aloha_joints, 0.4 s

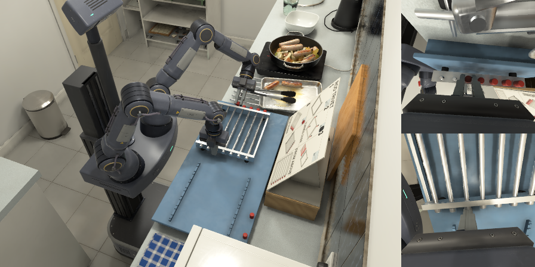R joints -39 39 -5 96 -16 58 -45, 413 23 98, 0 0 -100, 100 0 0, 0. L joints 35 34 -10 82 31 92 39, 412 359 95, 0 -84 -55, 100 1 0, 15. Torso joints 541. Base. Camera 744 -814 1164, -29 62 -73, 92 38 -5
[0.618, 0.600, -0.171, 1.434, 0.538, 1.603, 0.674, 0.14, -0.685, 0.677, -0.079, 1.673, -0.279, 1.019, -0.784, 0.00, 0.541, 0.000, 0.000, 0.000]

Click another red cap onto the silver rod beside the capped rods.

[0.602, 0.583, -0.166, 1.475, 0.542, 1.574, 0.677, 0.00, -0.687, 0.681, -0.077, 1.667, -0.277, 1.020, -0.783, 0.00, 0.541, 0.000, 0.000, 0.000]
